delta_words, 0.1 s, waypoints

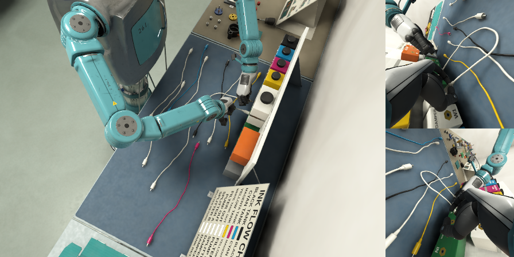R 198 1002 530, 39 90 -18, 43 0 90, 10, tips 17 29 107, 18 65 108, 6 43 74. L 288 1041 632, 38 91 -18, 43 0 90, 1, tips 18 -35 105, 18 -57 108, 7 -45 62. Base. Camera 1088, 5 90 43, 100 -6 0

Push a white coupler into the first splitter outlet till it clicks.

R right 0 tipaway 0t500500501i500500500m499500500 L right 2 ccw 1 close 1t501492496i501508495m500500500 B500500500
